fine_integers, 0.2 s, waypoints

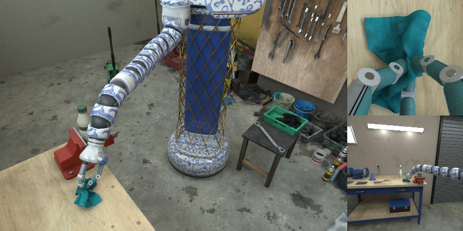R 1135 -324 48, 66 -8 -75, 26 -91 33, 5, tips 0 -3 148, 11 8 148, -10 10 147. Camera 1590 113 779, -78 -17 -60, -21 98 0
113513,-32351,4834,26913,5371,9831,481,0,-334,14769,1076,848,14803,-966,1038,14703

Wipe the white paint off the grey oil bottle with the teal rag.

113508,-32323,4833,26909,5382,9831,3553,0,2558,12674,-2267,-1291,11855,2138,-1278,11963
